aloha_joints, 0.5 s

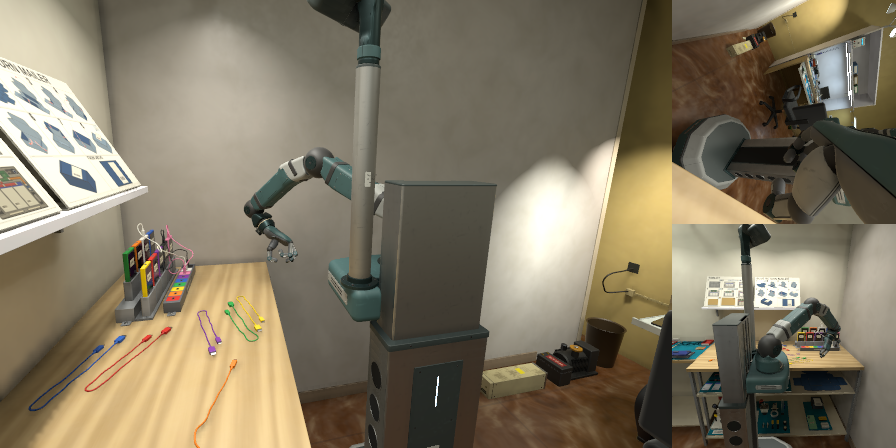R joints -40 55 72 101 134, 398 305 112, -51 13 -85, -25 -97 1, 16, tips 17 25 106, 18 68 108, 6 44 74. Torso joints 650. Base. Camera -752 436 501, 94 -27 -20, -27 -96 3
[-0.704, 0.954, 1.262, 1.758, 2.340, 0.16, 0.017, 0.025, 0.106, 0.018, 0.068, 0.108, 0.006, 0.044, 0.074, 0.650, 0.000, 0.000, 0.000]

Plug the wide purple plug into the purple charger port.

[-0.702, 0.960, 1.253, 1.761, 2.338, 0.17, 0.017, 0.025, 0.106, 0.018, 0.068, 0.108, 0.006, 0.044, 0.074, 0.650, -0.100, 0.000, 0.000]
